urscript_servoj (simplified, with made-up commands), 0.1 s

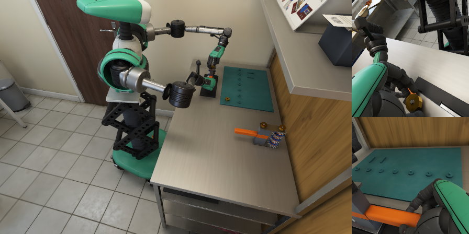R joints 91 31 -110 108 -163 46 -33, 525 67 88, 18 70 -69, 97 -25 -1, 9, tips 15 30 124, 15 63 125, 7 45 63, -10 42 56, -22 42 51. L joints 95 26 -89 47 125 -104 -110, 548 163 164, 0 -3 -100, 71 70 -2, 30, tips 16 -23 124, 24 -68 125, 6 -69 126, -10 -41 57, -22 -41 51. Torso joints 263. Base. Camera 261 -956 815, 2 70 -71, 100 -4 -1
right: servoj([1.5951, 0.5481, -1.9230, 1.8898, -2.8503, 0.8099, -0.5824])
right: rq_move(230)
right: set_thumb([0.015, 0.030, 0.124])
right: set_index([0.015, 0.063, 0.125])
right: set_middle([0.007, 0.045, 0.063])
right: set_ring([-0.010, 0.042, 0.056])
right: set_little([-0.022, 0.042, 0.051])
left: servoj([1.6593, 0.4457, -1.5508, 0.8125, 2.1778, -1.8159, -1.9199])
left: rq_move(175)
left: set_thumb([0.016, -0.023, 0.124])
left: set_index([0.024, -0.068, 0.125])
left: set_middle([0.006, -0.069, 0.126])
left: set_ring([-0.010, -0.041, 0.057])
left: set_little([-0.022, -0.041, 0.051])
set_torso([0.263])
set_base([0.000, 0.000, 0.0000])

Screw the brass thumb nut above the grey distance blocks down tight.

right: rq_move(255)
right: set_thumb([0.016, 0.047, 0.119])
right: set_index([0.018, 0.047, 0.120])
right: set_ring([-0.011, 0.042, 0.056])
right: set_little([-0.021, 0.041, 0.051])
left: servoj([1.6611, 0.4458, -1.5529, 0.8148, 2.1754, -1.8151, -1.9167])
left: rq_move(158)
left: set_thumb([0.015, -0.021, 0.124])
left: set_index([0.024, -0.071, 0.125])
left: set_middle([0.006, -0.073, 0.126])
left: set_ring([-0.010, -0.041, 0.060])
left: set_little([-0.022, -0.040, 0.055])
set_base([0.000, 0.000, 0.0003])
